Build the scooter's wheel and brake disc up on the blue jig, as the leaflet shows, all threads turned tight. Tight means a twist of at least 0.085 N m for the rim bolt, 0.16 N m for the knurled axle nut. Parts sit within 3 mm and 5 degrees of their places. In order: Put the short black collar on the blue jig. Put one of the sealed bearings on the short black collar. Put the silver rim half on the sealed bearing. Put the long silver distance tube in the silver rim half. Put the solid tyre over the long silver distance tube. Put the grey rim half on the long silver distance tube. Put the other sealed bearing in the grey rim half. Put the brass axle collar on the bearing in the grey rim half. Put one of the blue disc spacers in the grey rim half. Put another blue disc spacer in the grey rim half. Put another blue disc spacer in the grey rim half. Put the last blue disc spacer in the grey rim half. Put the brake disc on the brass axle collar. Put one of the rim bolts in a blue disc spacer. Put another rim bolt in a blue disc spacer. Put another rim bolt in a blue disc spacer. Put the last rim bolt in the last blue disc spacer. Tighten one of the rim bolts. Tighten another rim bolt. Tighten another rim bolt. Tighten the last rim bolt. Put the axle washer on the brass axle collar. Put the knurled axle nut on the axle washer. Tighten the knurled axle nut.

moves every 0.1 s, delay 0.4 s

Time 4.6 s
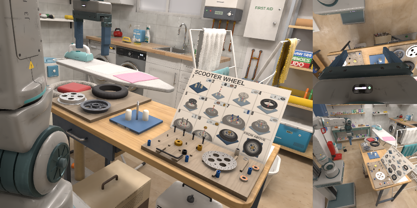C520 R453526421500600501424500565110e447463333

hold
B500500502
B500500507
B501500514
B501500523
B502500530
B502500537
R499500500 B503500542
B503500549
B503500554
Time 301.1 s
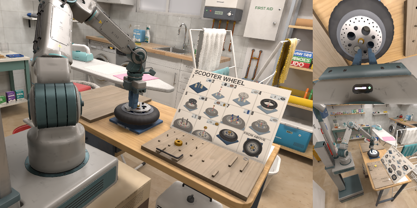C520 R479597498500600501564501423017e417491458

R500500499500444500500
R500500500500441500500
R500500500500441500500e519488491
R501499500500441501500
R500500500500441501500
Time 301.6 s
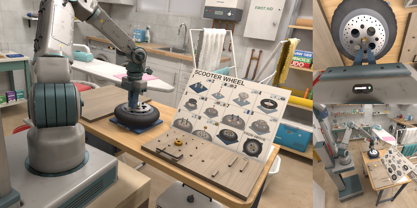C520 R479597498500600500585500447015e421489456

R500500500500441501500
R500500499501441500500
R500499500501441500500
R500499500500442500500
R500500500500442500500
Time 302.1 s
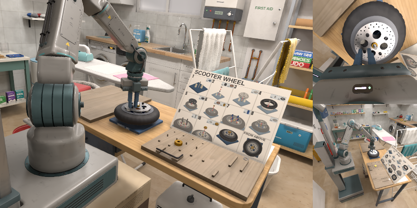C520 R479597498500600500588500548015e431482451

R500500500500441501500
R500500499500441501500
R501500500500441500500e513498494
R500500500500441500500
R500500500500441500500
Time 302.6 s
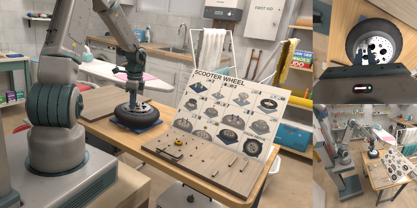C520 R479597498500600500502500600015e441479446

R501499500500441500500
R500500500500441500500
R499500500500441501500
R500500499500441501500
R501500500500442500500
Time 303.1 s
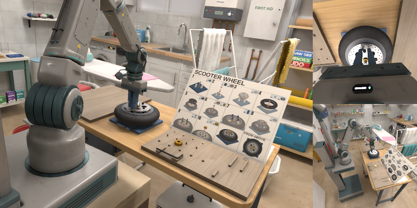C520 R479597498500600500414500551015e448477443

R500500500500442500500
R499500500500441500500
R500500500500441501500
R500500500500441501500e512500495
R501500500501441500500
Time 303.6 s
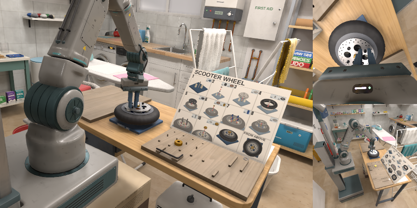C520 R479597498500600500413500450015e457477439

R500500500501441500500
R500500499500441500500
R500500500500445501500
R500500500500465501500
R501499500500486500500
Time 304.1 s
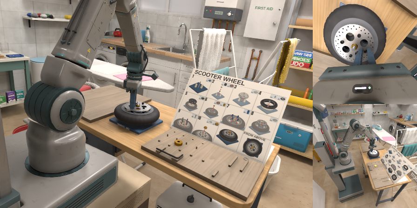C520 R479597498500600500500500400015e463477437

R500500500
hold
hold
hold
R500500500500501500485
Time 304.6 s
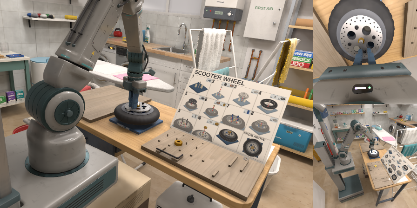C520 R480597498500600500568500426015e470478434

hold
hold
hold
R500500500500512500500
R500500500500535500500
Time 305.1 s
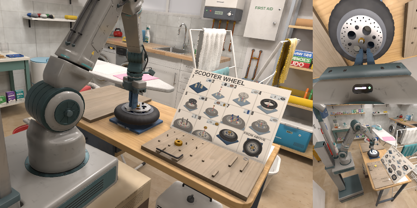C520 R479597498500600500567500426009e469478434

R500500499500552500500
R500500500500559500500
R499500500500559499500
R499500500499559499500
R499500500500559500500
